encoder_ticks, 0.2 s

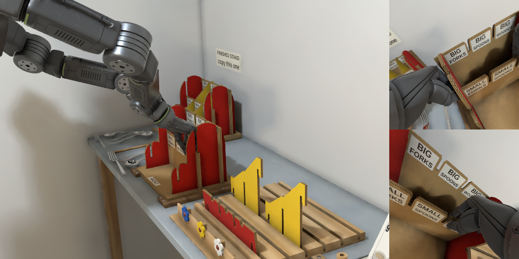R joints 61 20 -111 70 19 -59 113, 572 -125 91, 10 0 -100, 93 -36 9, 1, tips 12 33 105, 21 45 106, 5 48 106, -9 36 47, -18 35 43. L joints 42 15 -62 55 40 -34 34, 604 46 103, -5 -27 -96, -98 17 1, 0, tips 13 -32 104, 14 -45 106, 6 -37 53, -8 -34 48, -18 -34 44. Torso joints 932. Base. Camera -193 -1320 612, 53 79 -31, 82 -57 -6
2744,2276,790,2846,2269,1382,3338,1,12,33,105,21,45,106,5,48,106,-9,36,47,-18,35,43,2529,2214,1343,2671,2498,1662,2438,0,13,-32,104,14,-45,106,6,-37,53,-8,-34,48,-18,-34,44,932,0,0,2048

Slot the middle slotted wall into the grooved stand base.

2744,2274,791,2843,2271,1383,3337,1,13,32,105,22,47,107,5,49,106,-9,36,47,-18,35,43,2530,2212,1343,2670,2499,1660,2437,0,13,-31,104,14,-46,106,6,-37,54,-8,-34,48,-18,-34,44,931,0,0,2048
